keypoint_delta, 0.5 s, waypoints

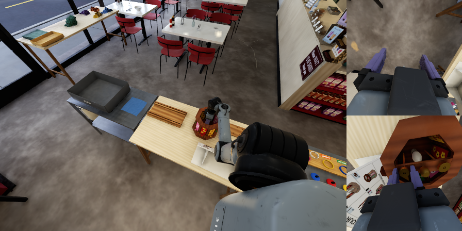R 273 856 552, 1 100 0, 42 0 91, 33. L -176 731 -178, -17 98 7, 41 0 91, 94. Base. Head -66 55. Camera 1067, 0 82 58, 100 0 0

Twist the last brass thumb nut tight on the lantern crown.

R500500500553500507444500496 L500500500 B500500500
